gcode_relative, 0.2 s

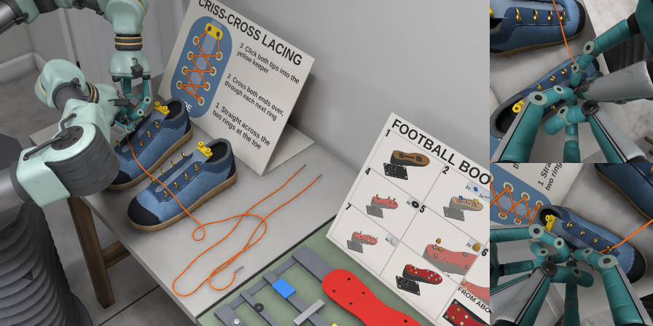R 471 113 132, 48 39 -79, -66 -43 -62, 18, tips 0 24 114, 11 6 147, -12 7 147. L 481 128 131, -13 -43 -89, -78 -51 36, 10, tips 0 -28 102, 7 -1 143, -3 -1 144. Base. Camera 461 -954 1000, 18 69 -70, 97 -26 0

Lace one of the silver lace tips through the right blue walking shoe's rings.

T1 G91 G1 X0.0 Y0.0 Z0.0 A0.0 B0.0 C0.0 S14.8
T1 M100 (index) -4.6 -2.6 -2.1
T1 M100 (middle) 3.5 -2.0 -1.7
T2 G91 G1 X0.0 Y0.0 Z0.0 A0.0 B0.0 C0.0 S15.7
